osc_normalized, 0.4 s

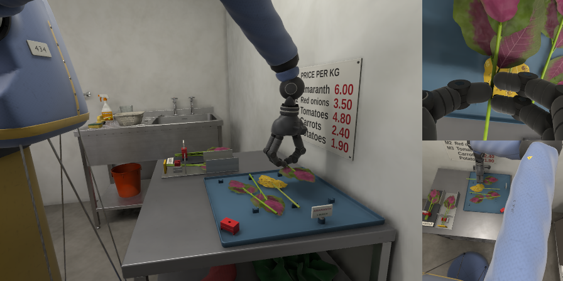R 889 -21 82, -7 5 -100, -97 -21 6, 0, tips 0 -12 158, 15 10 160, -15 9 160. Base. Camera 614 -782 368, 3 97 -23, 100 -5 -6

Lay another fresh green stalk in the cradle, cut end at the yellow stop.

[-0.372, 0.243, 0.110, -0.002, -0.024, 0.458, 1.00, 0.000, 0.000, 0.000, 0.000, 0.000, 0.000, 0.000, 0.000, 0.000, 0.000, 0.000, 0.000]
